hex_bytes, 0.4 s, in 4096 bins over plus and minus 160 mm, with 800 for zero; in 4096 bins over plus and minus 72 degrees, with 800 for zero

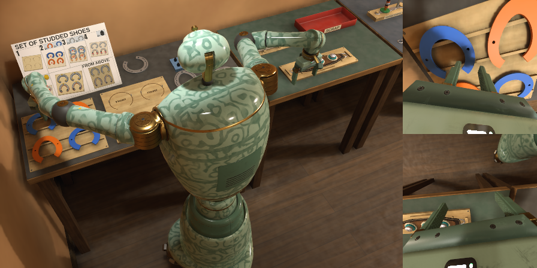R 456 1193 1332, 0 100 0, -86 0 -51, 110. L -678 1255 1147, 1 100 0, 100 -1 -8, 41. Base. Camera 1303, -1 77 64, 100 1 0

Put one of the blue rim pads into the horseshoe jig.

8008008008008008000007E380083D804805807A0E800800800
